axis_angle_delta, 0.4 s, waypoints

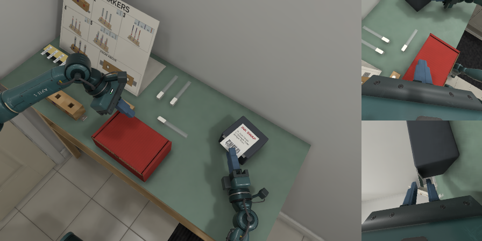R 714 -208 75, 76 65 0, -1 0 -100, 24. L 606 115 154, 19 -54 -82, -95 -32 -1, 0. Base. Camera 336 -211 869, 42 23 -88, 57 -82 6

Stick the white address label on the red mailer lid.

right position: 0.3 0.2 0.0; rotation: -0.41 0.24 -0.88 0.1; gripper: 0.0
base: 0.0 0.0 0.0
